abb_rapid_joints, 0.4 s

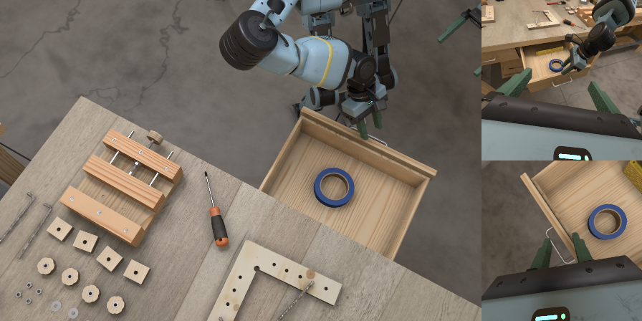R joints -32 136 45 140 -134 52 89, 440 -164 149, 49 20 -85, 39 -92 0, 40. L joints 80 29 -29 142 -108 82 10, 389 30 351, 30 -82 -49, -95 -29 -11, 110. Torso joints 364. Camera 884 -636 1340, -35 9 -93, 27 96 -1
T_ROB_R: MoveAbsJ [-32.4,135.9,45.0,139.6,-133.8,52.1,88.6], vmax, fine, tool0;
T_ROB_R: g_MoveTo 40.4;
T_ROB_L: MoveAbsJ [80.3,28.9,-29.4,141.6,-107.9,82.0,9.6], vmax, fine, tool0;
T_ROB_L: g_MoveTo 110.0;
Set_torso [364.1];

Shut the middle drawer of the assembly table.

T_ROB_R: MoveAbsJ [-50.2,138.7,51.9,140.9,-147.6,61.8,94.0], vmax, fine, tool0;
T_ROB_L: MoveAbsJ [80.7,28.8,-29.3,141.7,-107.7,82.1,9.9], vmax, fine, tool0;
Set_torso [362.4];
